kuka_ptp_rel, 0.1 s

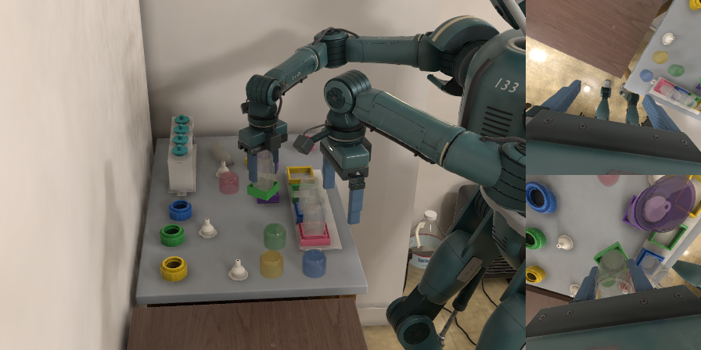R joints 81 44 -84 87 -96 89 -72, 521 -238 137, 1 0 -100, -91 -41 -1, 50. L joints 103 34 -87 90 -79 100 -122, 486 145 291, 0 0 -100, 0 -100 0, 110. Torso joints 409. Base. Camera 910 1116 962, -24 -83 -51, -96 28 0

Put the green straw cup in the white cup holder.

R: PTP_REL {A1 1.00, A2 3.25, A3 0.90, A4 5.68, A5 1.33, A6 1.61, A7 -1.90}
R: GRIP(40.2)
